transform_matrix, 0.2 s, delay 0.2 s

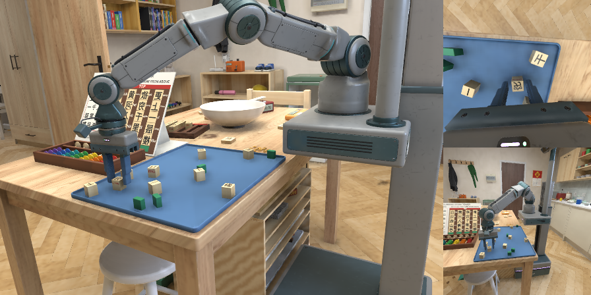R 483 525 33, 1 0 -100, 99 15 1, 38. Base. Camera -159 1058 334, 51 -81 -28, -85 -52 -5
matrix: -0.151 0.989 0.006 0.483 0.989 0.151 0.000 0.525 -0.001 0.006 -1.000 0.033; gripper: 0.038
base: 0.000 0.000 0.000

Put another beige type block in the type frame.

matrix: -0.150 0.989 0.007 0.483 0.989 0.150 0.001 0.525 0.000 0.007 -1.000 0.030
